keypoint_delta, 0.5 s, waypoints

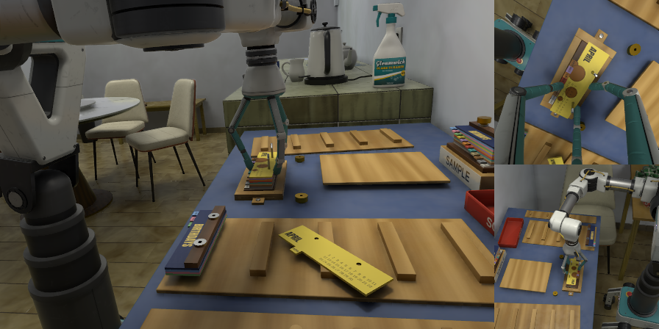R 25 240 696, 0 100 0, 99 0 -15, 57, tips 0 -36 199, 29 18 199, -29 18 199. Camera 1084, -3 32 95, 100 8 0

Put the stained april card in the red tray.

R500491500514501499484501503t500504500i498497499m502496500
